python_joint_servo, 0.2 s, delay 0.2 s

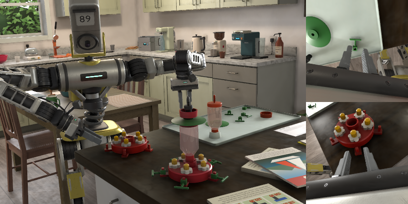R joints 112 52 -131 117 -30 18 -68, 420 -70 53, 18 80 -57, 98 -21 1, 31. L joints 126 87 -111 129 -79 101 27, 302 345 102, -1 1 -100, -26 -96 -1, 25. Torso joints 407. Base. Camera 1742 -346 486, -91 34 -22, 36 93 -5
right.servo_j([1.959, 0.911, -2.292, 2.040, -0.517, 0.308, -1.191])
right.gripper.move(0.031)
left.servo_j([2.196, 1.518, -1.933, 2.250, -1.387, 1.768, 0.476])
left.gripper.move(0.025)
torso.move(0.407)
base.move(0.000, 0.000, 0.000)

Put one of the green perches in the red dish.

left.servo_j([2.181, 1.713, -2.084, 2.370, -1.556, 1.692, 0.594])
